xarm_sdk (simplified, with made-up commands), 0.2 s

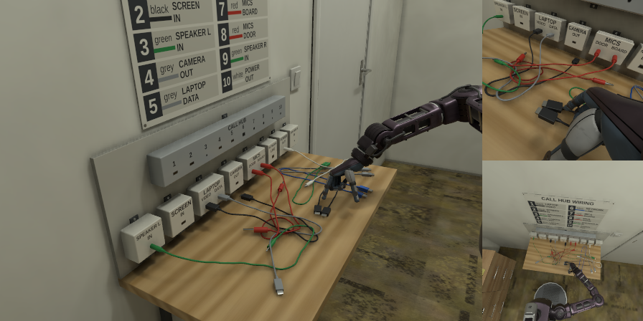R 450 -201 904, -15 43 -89, 99 10 -12, 55, tips 13 -7 104, 12 86 105, 6 36 62, -8 33 55, -18 32 50. Base. Camera 180 701 1422, 51 -76 -40, -84 -54 -5
arm.set_servo_cartesian([449.9, -200.8, 903.7, -172.5, -26.0, 92.5])
arm.set_gripper_position(580)
arm.move_thumb(12.7, -6.6, 104.5)
arm.move_index(12.2, 85.6, 104.8)
arm.move_middle(5.5, 36.3, 61.9)
arm.move_ring(-7.9, 33.4, 55.2)
arm.move_little(-18.1, 32.4, 49.8)
base.move(0.0, 0.0, 0.0)

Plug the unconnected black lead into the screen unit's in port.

arm.set_servo_cartesian([447.6, -199.7, 895.3, -172.2, -25.8, 92.2])
arm.set_gripper_position(579)
arm.move_thumb(12.8, -6.1, 104.7)
arm.move_index(12.3, 85.6, 104.9)
arm.move_middle(5.5, 36.5, 61.8)
arm.move_little(-17.9, 32.4, 49.8)
base.move(0.0, 0.1, 0.0)
